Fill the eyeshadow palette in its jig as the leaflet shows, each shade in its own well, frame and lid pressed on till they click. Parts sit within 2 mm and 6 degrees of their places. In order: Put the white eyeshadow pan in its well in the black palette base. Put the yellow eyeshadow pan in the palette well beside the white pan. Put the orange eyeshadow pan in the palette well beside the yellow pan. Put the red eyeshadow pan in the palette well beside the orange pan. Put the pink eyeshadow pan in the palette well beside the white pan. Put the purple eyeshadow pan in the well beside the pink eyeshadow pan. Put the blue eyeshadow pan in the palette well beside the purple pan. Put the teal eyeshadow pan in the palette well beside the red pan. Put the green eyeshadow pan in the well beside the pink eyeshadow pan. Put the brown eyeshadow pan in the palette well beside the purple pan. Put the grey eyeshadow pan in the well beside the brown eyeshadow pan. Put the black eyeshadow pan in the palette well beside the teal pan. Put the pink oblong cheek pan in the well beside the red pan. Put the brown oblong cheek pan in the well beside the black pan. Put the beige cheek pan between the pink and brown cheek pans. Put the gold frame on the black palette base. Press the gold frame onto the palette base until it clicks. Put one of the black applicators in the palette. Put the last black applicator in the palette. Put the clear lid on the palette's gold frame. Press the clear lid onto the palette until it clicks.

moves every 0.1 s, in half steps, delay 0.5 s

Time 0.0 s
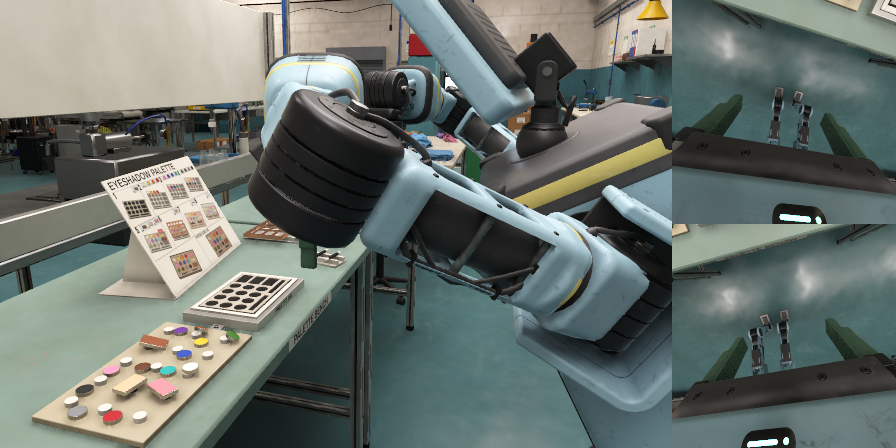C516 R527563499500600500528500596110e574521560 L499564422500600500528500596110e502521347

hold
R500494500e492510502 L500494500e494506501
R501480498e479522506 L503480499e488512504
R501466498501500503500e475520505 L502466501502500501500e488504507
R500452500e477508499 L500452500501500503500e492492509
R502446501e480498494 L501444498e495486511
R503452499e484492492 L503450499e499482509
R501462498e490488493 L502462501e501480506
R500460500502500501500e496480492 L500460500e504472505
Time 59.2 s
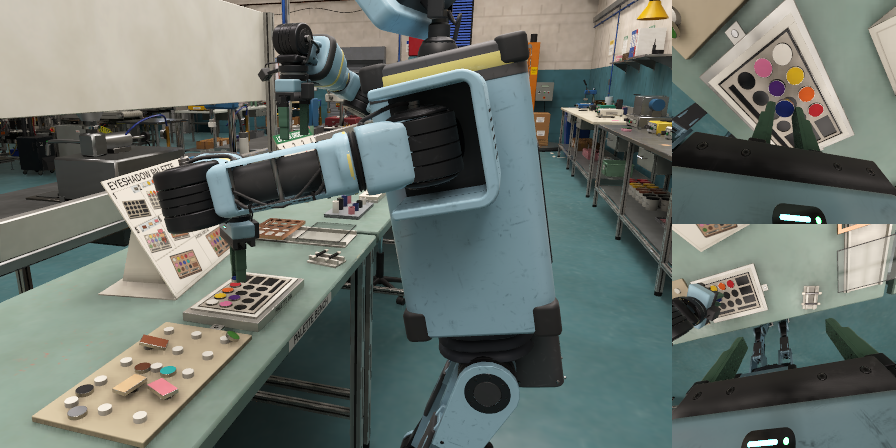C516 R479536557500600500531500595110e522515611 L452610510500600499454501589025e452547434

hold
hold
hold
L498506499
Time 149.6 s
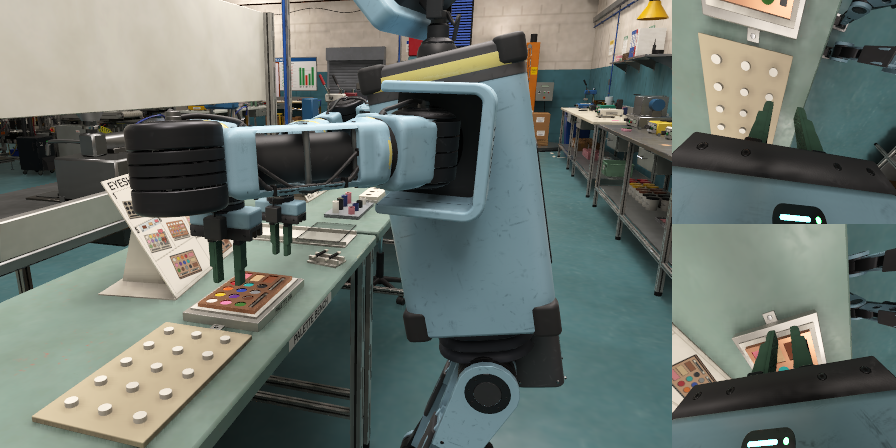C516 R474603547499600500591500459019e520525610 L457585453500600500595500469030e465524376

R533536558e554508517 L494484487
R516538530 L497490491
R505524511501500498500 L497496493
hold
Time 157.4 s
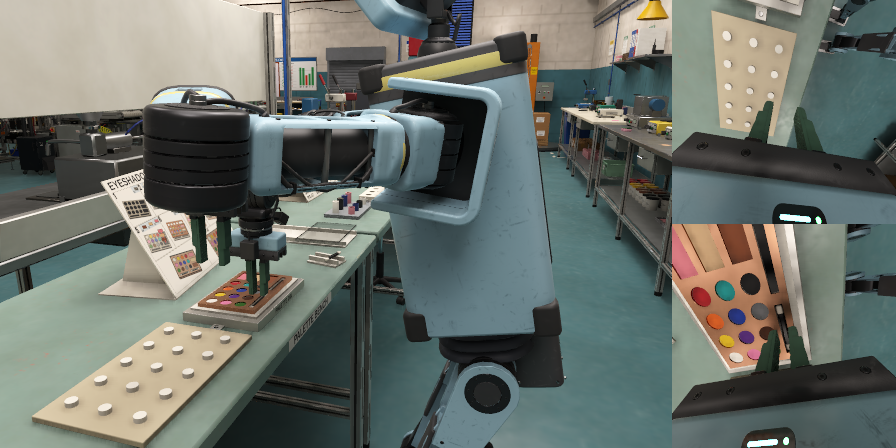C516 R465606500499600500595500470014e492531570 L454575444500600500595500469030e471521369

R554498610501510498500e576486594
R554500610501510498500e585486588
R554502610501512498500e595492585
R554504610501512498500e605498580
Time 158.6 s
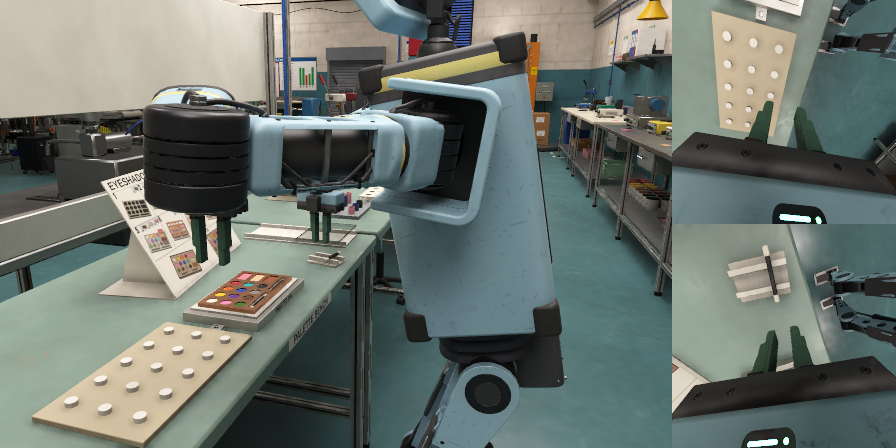C516 R497604568499600500587500451019e546525624 L454575444500600500595500469030e471522369

hold
R500500500
hold
hold
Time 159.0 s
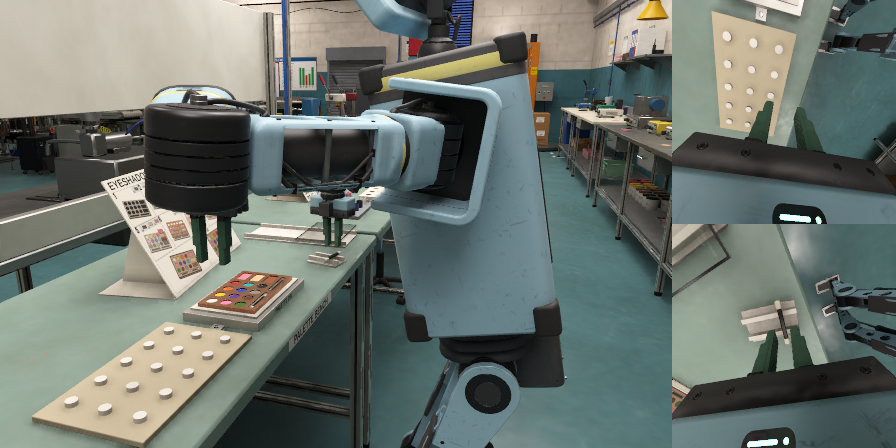C516 R501610576500600500587500450019e553528626 L454575444500600500595500469030e471522369

hold
R501512498
R501524498500502500500
R500528500
R500524500
R500514500
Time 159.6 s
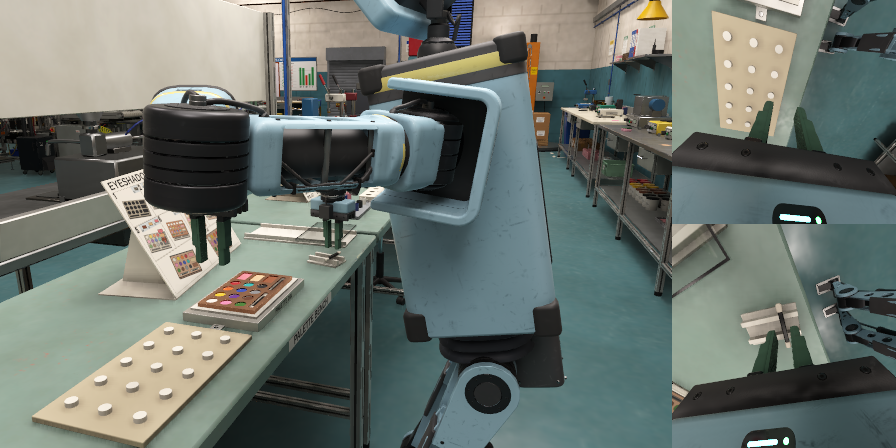C516 R501610576500600500587500450019e553528626 L454575444500600500595500469030e471522369

hold
hold
R500500500500500500487
hold
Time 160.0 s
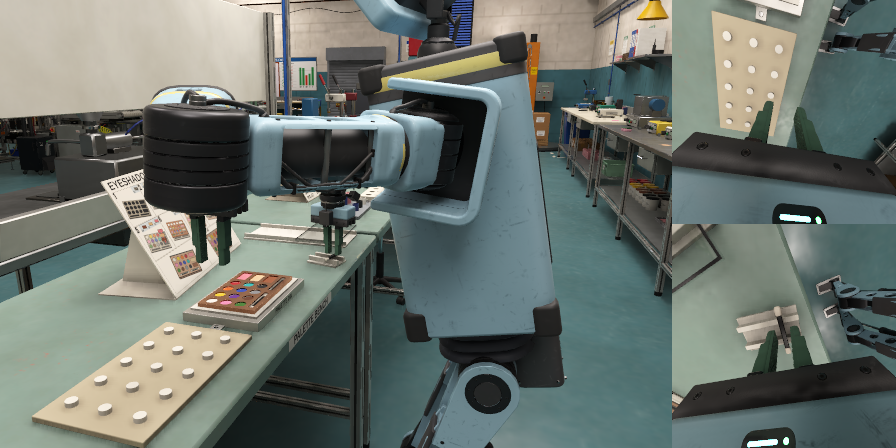C516 R501616576500600500586500449019e552530626 L454575444500600500595500469030e471522369

hold
hold
hold
hold
R498480499
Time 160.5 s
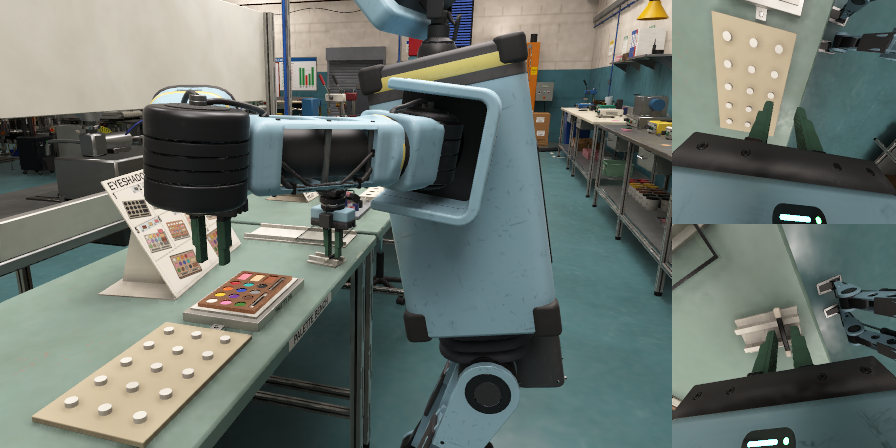C516 R501616576500600500586500449007e551531626 L454575444500600500595500469030e471522369

R496458492
R481448463500496500500e470476492
R463450432500494500500e428474478
R449460408500490500500e396480462
R441474393500486500500e382490446
R439484387500486500500e380496432
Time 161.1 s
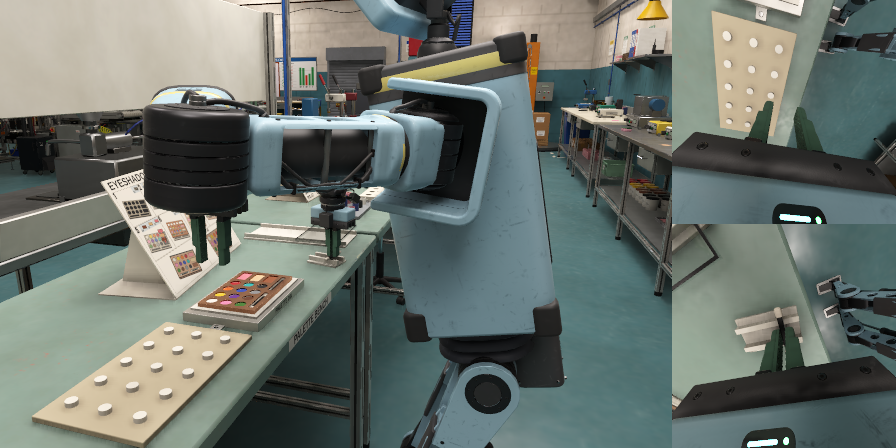C516 R501613576500600500586500449006e552529626 L454575444500600500595500469030e471522369

R440490385500486500500e386500419
R440500385500484500500e395506413
R439504387499484502500e408508407
R446518397499488502500
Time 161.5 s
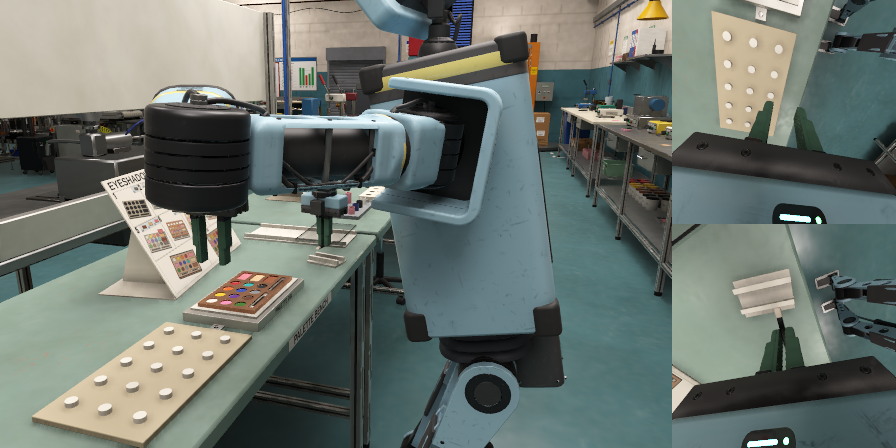C516 R492604560500600500589500455006e532525618 L454575444500600500595500469030e471522369

R454526414499492502500
R471536447
R487538477499498502500
R496526495
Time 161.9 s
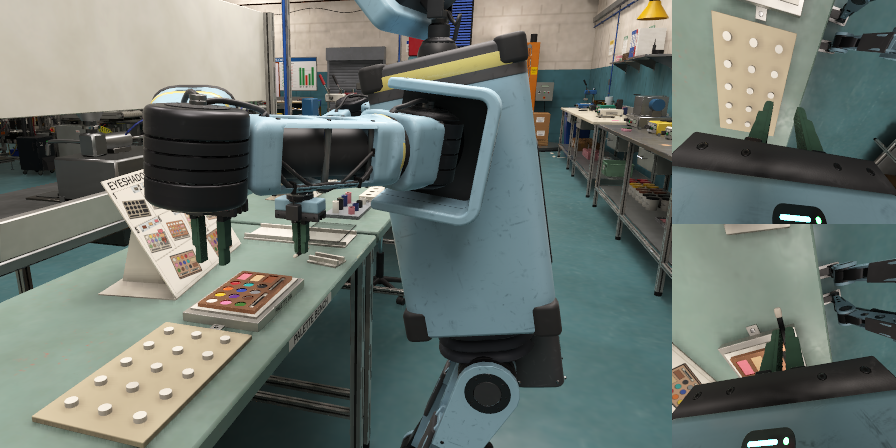C516 R479602535500600500594500465006e508526599 L454575444500600500595500469030e471521369

hold
hold
hold
hold
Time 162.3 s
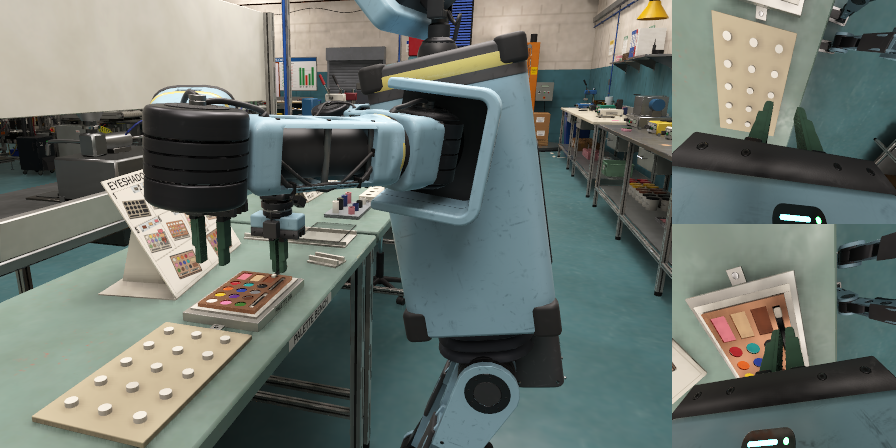C516 R471609519500600500595500470006e500532587 L454575444500600500595500469030e471521369

hold
hold
R499506502
R496510502
R496512502
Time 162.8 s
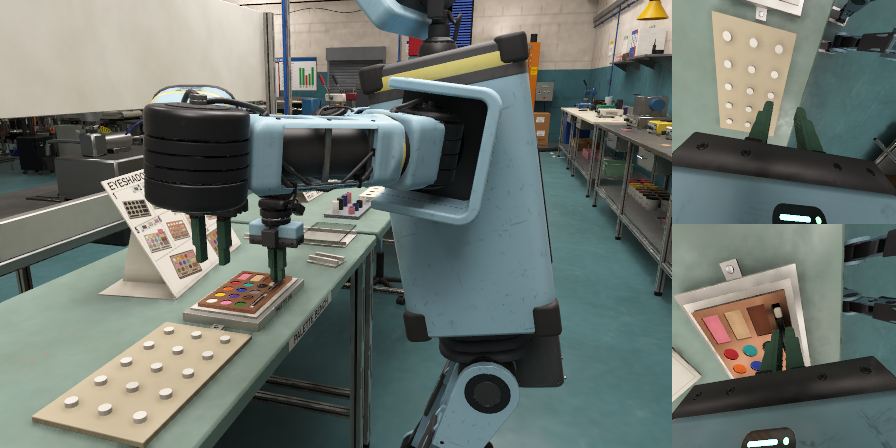C516 R471611519500600500595500470006e500532587 L454575444500600500595500469030e471521369

R499512502
hold
R500502500
hold
hold
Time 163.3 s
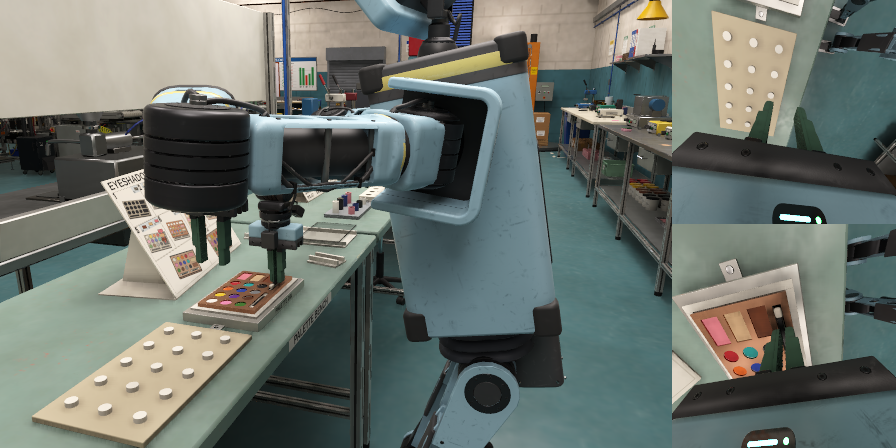C516 R470613519500600500595500470006e500533587 L454575444500600500595500469030e471521369

hold
hold
hold
R500500500500500500508
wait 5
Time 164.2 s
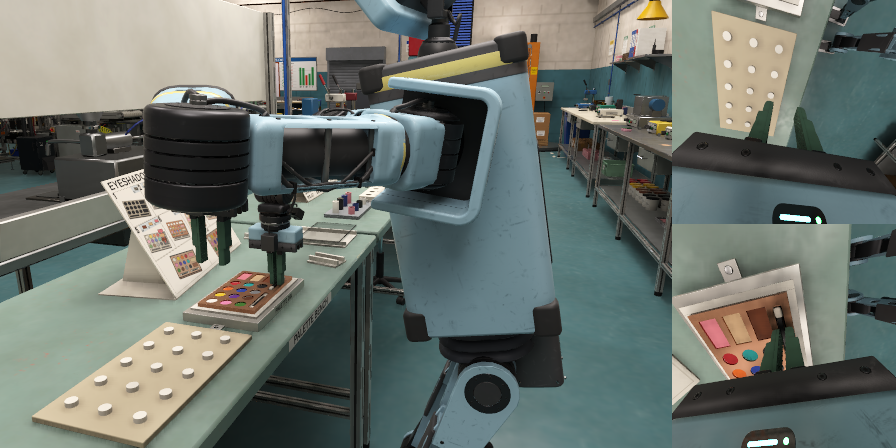C516 R470613519500600500595500470007e500534587 L454575444500600500595500469030e471521369

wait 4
R500486500
R500470500
R500456500
R500454500
R500470500
R500490500
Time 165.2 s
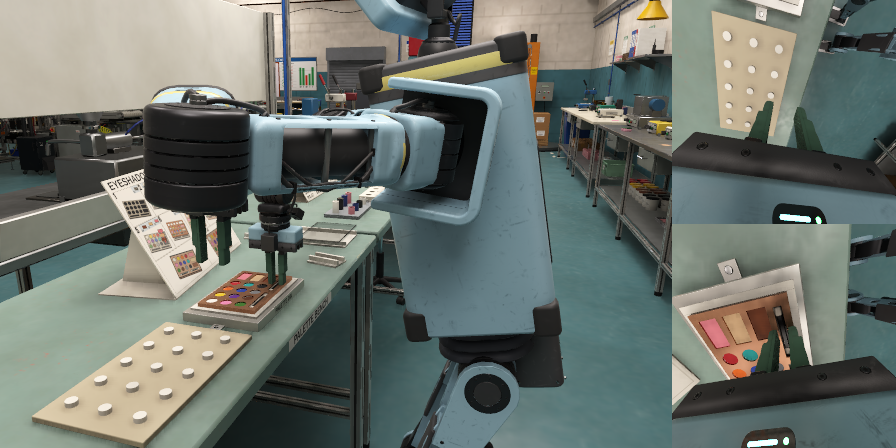C516 R470613519500600500595500470014e500533587 L454575444500600500595500469030e471521369

hold
hold
hold
B501498500
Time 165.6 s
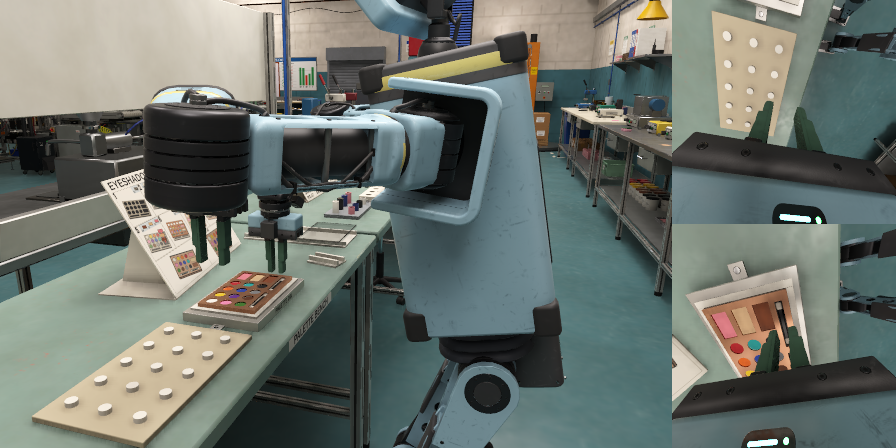C516 R470604519499600500595500470014e500529588 L454575444500600500595500469030e471521369

B502493500
B504488501
B506484501
B507480501
B508476501
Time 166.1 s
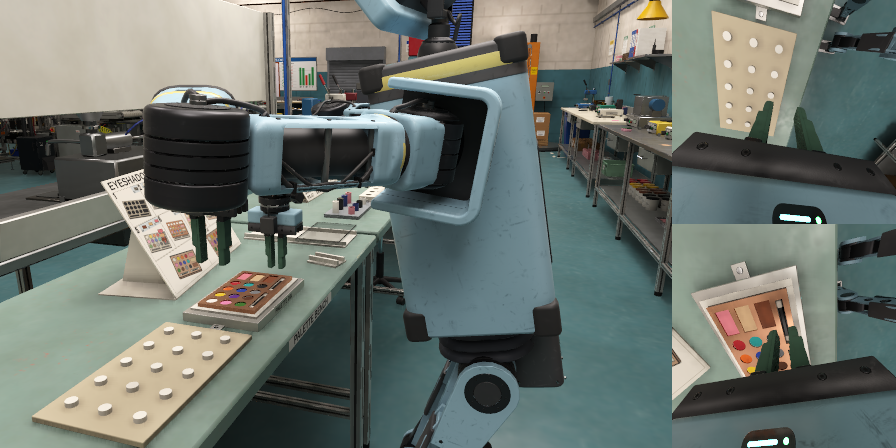C516 R470604520500600500595500470014e500529588 L454575444500600500595500469030e471521369

R500500500 B509472501
B510469501
B511466501
B512465502
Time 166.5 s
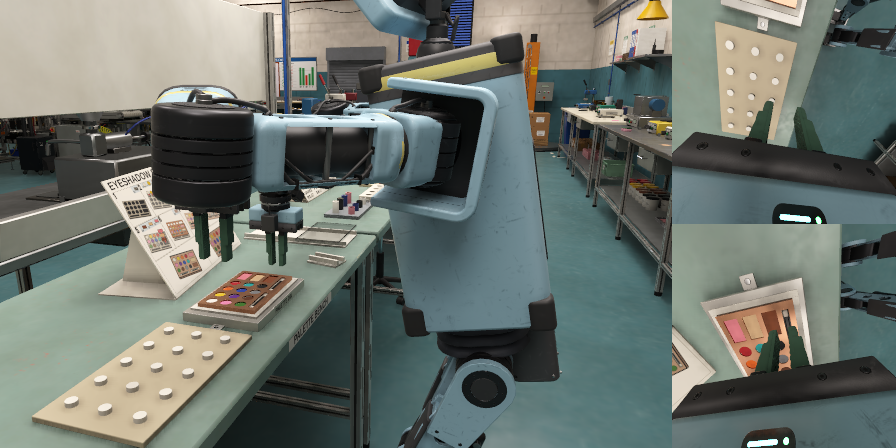C516 R470604528500600500596500470014e500529595 L454575452500600500595500469030e471521376

B513464502
B513463502
B513463502
B513463502
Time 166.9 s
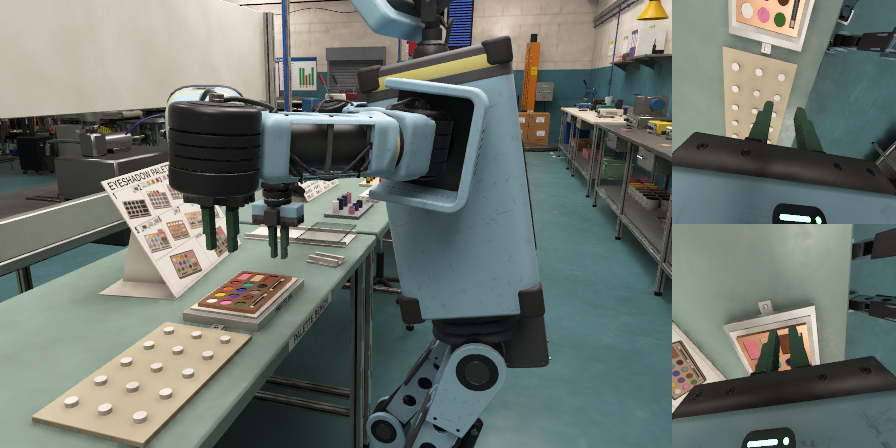C516 R470604540500600500596500471014e500529609 L454575464500600500595500470030e471521390

B512464501
B511466501
B510469501
B510472502
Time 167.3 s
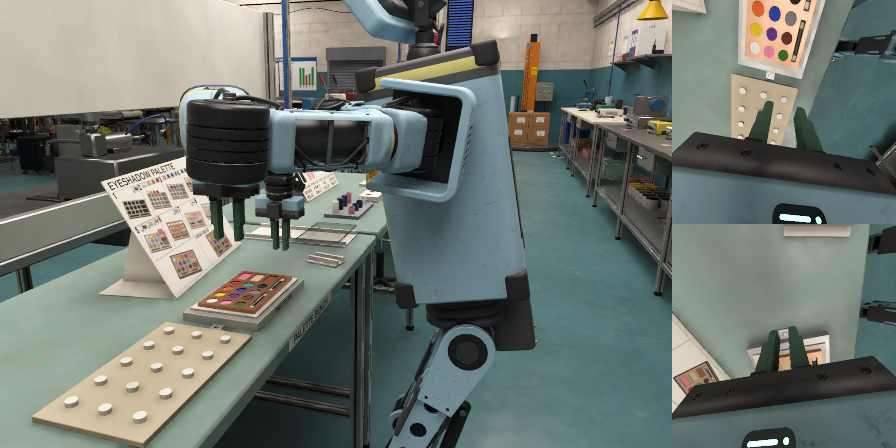C516 R469604556500600500596500471014e498529625 L454575481500600500595500470030e472521406

B509475501
B507479501
B506483501
B505487501
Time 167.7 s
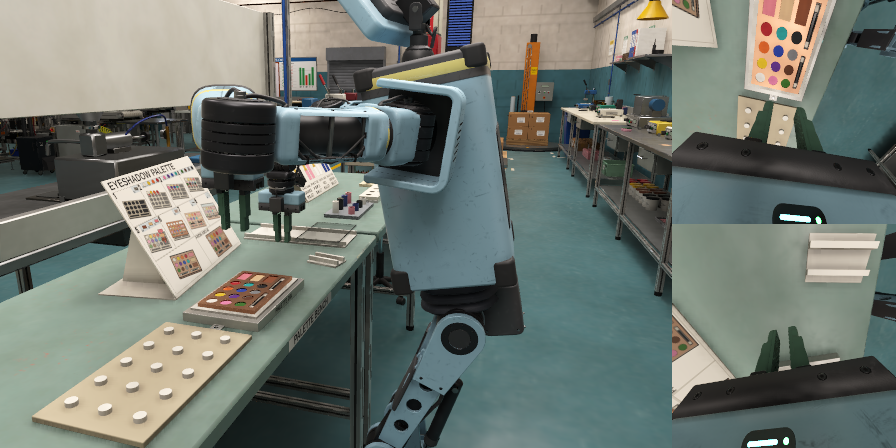C516 R469604572500600500596500472014e498529641 L454575496500600500596500471030e472521422

B503491500
hold
hold
hold
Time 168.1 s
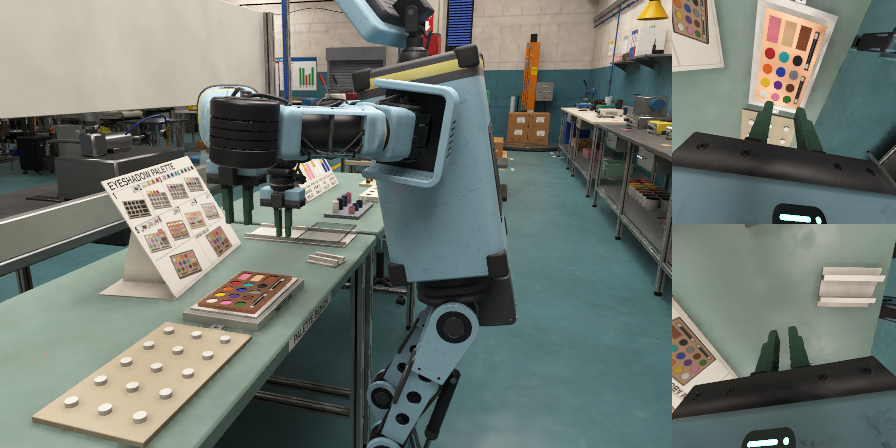C516 R468604582500600500596500472014e497529651 L454575506500600500596500471030e472521431

hold
hold
hold
hold
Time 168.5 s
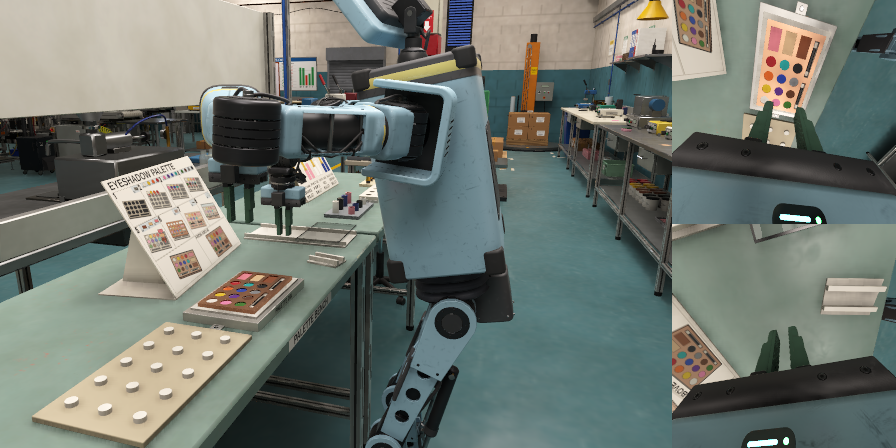C516 R468604584500600500596500472014e497529653 L454575508500600500596500471030e472521434

hold
R504492508 L506496513
R510486521500500500530 L512494532500500500488
R520488542 L522504560
